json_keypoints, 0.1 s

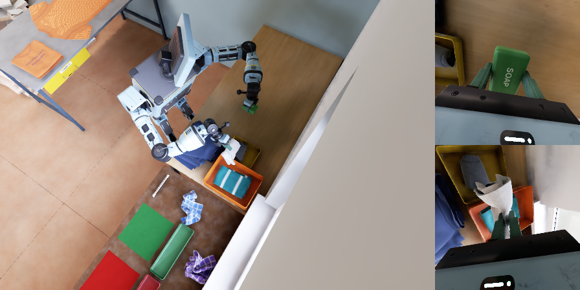R 597 -25 247, 55 13 -83, 81 19 56, 9. L 473 311 181, 0 0 -100, -21 98 0, 63. Base. Camera 1005 -473 1725, -29 26 -92, 71 70 -3
{"right": {"points": [531.2, -40.4, 346.6, 584.8, -27.7, 239.0, 608.4, -22.2, 255.4]}, "left": {"points": [473.6, 311.2, 300.6, 464.4, 352.0, 180.7, 481.7, 270.8, 180.6]}, "base": [0.0, 0.0, 0.000]}

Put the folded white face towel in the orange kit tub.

{"right": {"points": [530.1, -39.8, 347.1, 585.4, -26.8, 240.6, 606.0, -22.1, 254.9]}, "left": {"points": [472.7, 311.9, 301.2, 464.6, 347.9, 181.3, 480.0, 276.0, 181.2]}, "base": [7.0, -23.3, -0.014]}
